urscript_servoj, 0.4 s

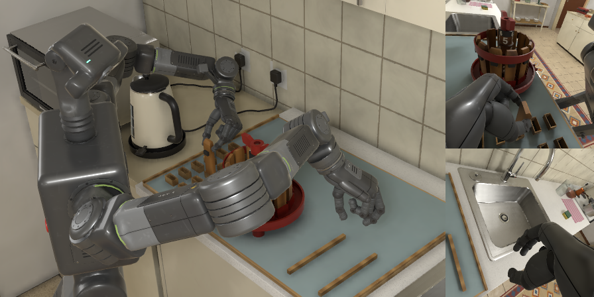R joints 128 38 -121 104 -97 74 -93, 507 -198 259, -5 2 -100, 92 -40 -5, 30, tips 15 24 124, 24 69 125, 6 69 125, -10 40 66, -21 39 59. L joints 90 78 -107 83 145 -87 -51, 308 374 122, -61 -33 -72, -48 88 1, 14, tips 15 -26 124, 15 -64 125, 7 -45 63, -10 -43 56, -22 -42 51. Torso joints 379. Base. Camera 69 -1318 1186, 13 83 -53, 98 -20 -7
servoj([2.2385, 0.6580, -2.1094, 1.8137, -1.6969, 1.3002, -1.6204]) # right
rq_move(176) # right
set_thumb([0.015, 0.024, 0.124]) # right
set_index([0.024, 0.069, 0.125]) # right
set_middle([0.006, 0.069, 0.125]) # right
set_ring([-0.010, 0.040, 0.066]) # right
set_little([-0.021, 0.039, 0.059]) # right
servoj([1.5642, 1.3634, -1.8701, 1.4569, 2.5385, -1.5210, -0.8902]) # left
rq_move(218) # left
set_thumb([0.015, -0.026, 0.124]) # left
set_index([0.015, -0.064, 0.125]) # left
set_middle([0.007, -0.045, 0.063]) # left
set_ring([-0.010, -0.043, 0.056]) # left
set_little([-0.022, -0.042, 0.051]) # left
set_torso([0.379])
set_base([0.000, 0.000, 0.0000])

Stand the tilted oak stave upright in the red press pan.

servoj([2.1690, 0.3961, -2.0302, 1.6876, -1.5662, 1.3068, -1.5480]) # right
rq_move(210) # right
set_thumb([0.015, 0.030, 0.123]) # right
set_index([0.024, 0.062, 0.125]) # right
set_middle([0.006, 0.062, 0.124]) # right
servoj([1.5673, 1.3642, -1.8683, 1.4595, 2.5376, -1.5221, -0.8848]) # left
rq_move(255) # left
set_thumb([0.018, -0.053, 0.114]) # left
set_index([0.020, -0.037, 0.115]) # left
set_ring([-0.010, -0.043, 0.055]) # left
set_base([0.000, 0.000, -0.0001])
